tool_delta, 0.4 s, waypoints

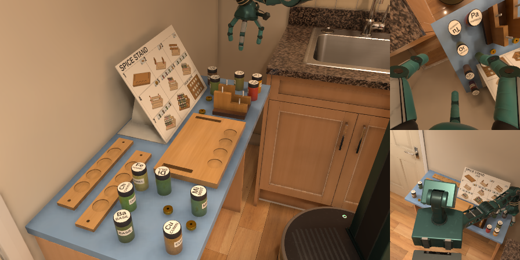R 183 485 1310, -6 100 -3, -96 -7 -27, 112, tips 0 -67 153, 55 32 153, -55 32 153. Base. Camera 680, -2 57 82, 100 3 0

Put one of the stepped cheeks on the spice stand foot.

R523541517495503466471t500512500i485491500m515491500
